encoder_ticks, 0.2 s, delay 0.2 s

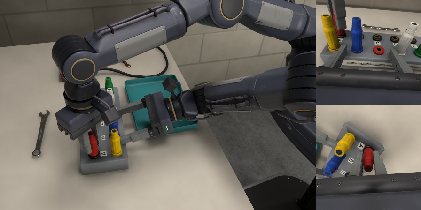R joints -6 71 -2 28 -18 82 -110, 686 -167 81, 0 0 -100, 89 46 0, 21. L joints -29 85 23 75 33 -65 127, 598 -226 54, 94 -21 -27, -22 -98 0, 90. Torso joints 483. Camera 731 289 585, -31 -69 -66, -92 39 2
1983,2860,2020,2372,1846,2986,798,21,1719,3020,2313,2902,2419,1309,3498,90,483

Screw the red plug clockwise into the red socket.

1984,2857,2029,2367,1838,2992,719,0,1722,3024,2314,2901,2428,1318,3492,90,482
